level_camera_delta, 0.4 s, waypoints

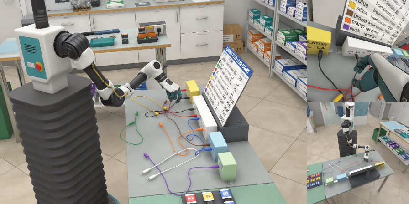R 66 891 1826, 4 100 7, 88 0 -48, 21, tips 14 29 124, 24 65 125, 6 65 125, -10 40 66, -21 39 60. Base. Camera 969, -3 44 90, 100 6 0

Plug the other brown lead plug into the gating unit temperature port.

R500500500500500500501t500499500i500500500m500500500r500500500l500500500 B484510589
